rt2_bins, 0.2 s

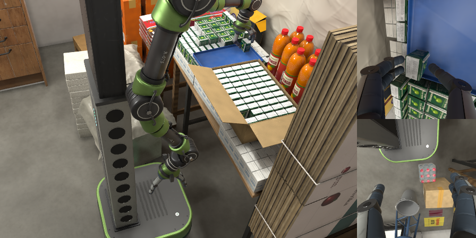R 57 -221 700, 0 0 -100, 100 0 0, 126, tips 0 -75 146, 12 74 147, -12 74 147. L 653 338 952, 37 2 -93, -93 -6 -38, 48, tips 0 33 146, 12 -32 147, -12 -32 146. Base. Camera -231 -987 1976, 26 64 -72, 94 -33 5

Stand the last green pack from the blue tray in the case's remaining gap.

0 128 128 128 128 128 128 0 128 128 128 128 128 128 128 128 128 122 128 132 128 128 128 160 128 127 128 128 129 128 128 128 128 128 128 128
